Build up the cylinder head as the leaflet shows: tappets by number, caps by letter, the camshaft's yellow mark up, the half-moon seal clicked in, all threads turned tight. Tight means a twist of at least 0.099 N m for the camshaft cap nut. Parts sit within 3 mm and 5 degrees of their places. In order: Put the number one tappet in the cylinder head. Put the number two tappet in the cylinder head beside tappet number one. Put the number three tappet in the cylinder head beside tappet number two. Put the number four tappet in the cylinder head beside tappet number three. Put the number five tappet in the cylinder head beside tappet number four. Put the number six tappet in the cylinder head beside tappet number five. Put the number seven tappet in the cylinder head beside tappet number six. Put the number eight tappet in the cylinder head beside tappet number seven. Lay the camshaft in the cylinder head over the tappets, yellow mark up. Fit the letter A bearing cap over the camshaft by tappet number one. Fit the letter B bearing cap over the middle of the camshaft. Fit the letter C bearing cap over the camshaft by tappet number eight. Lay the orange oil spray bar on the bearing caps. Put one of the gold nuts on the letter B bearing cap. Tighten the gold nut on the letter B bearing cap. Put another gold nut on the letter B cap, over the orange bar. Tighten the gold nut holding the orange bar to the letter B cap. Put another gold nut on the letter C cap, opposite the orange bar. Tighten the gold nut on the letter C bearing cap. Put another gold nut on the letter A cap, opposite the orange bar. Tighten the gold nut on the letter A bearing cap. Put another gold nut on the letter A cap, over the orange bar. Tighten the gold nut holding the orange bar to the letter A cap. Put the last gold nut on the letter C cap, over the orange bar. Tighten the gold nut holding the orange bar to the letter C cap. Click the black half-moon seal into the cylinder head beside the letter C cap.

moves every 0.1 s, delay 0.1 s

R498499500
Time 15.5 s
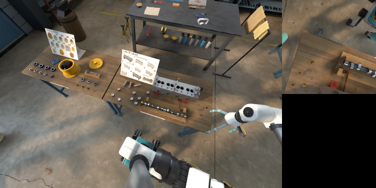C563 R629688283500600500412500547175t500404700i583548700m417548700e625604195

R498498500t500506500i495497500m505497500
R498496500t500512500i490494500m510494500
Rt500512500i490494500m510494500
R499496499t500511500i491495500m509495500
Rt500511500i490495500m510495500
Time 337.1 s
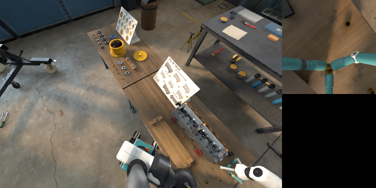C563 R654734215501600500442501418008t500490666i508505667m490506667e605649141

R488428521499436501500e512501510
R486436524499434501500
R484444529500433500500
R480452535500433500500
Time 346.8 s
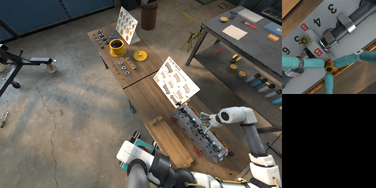C563 R618709286500600499564500577016t500486667i513507667m487507667e638654202

R498500500500553500500t500505500i496498500m504498500
R498500500500568499500t500501500i499500500m501500500
R498500500500574499500t500503498i496498498m504498498
R499500500500576499500t500506495i493496495m507495495e500498496
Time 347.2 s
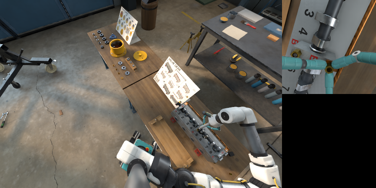C563 R618709286500600499596500530011t500489668i511506668m489507668e638655203

R499499500500576499500t500508495i491495494m509493494
R499499499500576499500
R498499499500576499500t500506496m509495495
R498498499501576499500
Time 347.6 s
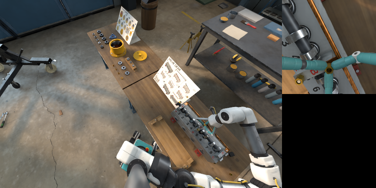C563 R618709285500600499585499448009t500490666i509506667m490505667e638653202

R498498499501576499500
R498498499501576500500e499497496
R498499499500577500500
R498498500500577500500
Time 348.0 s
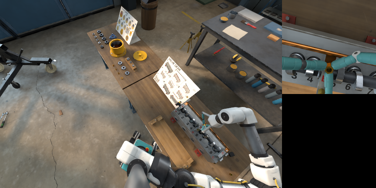C563 R618709285500600500517500401009t500490666i510506667m490505667e638654202

R498498500500577499500
R498498500500576499500
R498499500500576499500
R498499500500576499500
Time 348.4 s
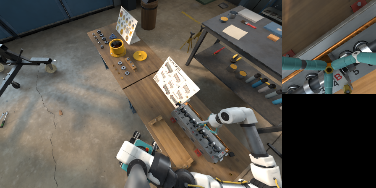C563 R618709285500600499436499423009t500490666i510506667m490505667e638653202

R498499500500576499500e500499496
R498498500500576499500
R498498500500577499500
R498498500500577499500
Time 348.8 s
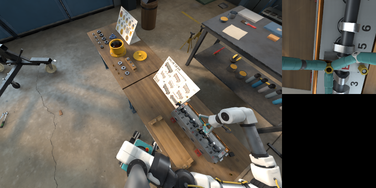C563 R618709285500600499401500487009t500489666i510505667m490505667e638653202

R498499500500577499500
R498499500500576499500
R498498500500572500500e500498495
R498498500500552500500
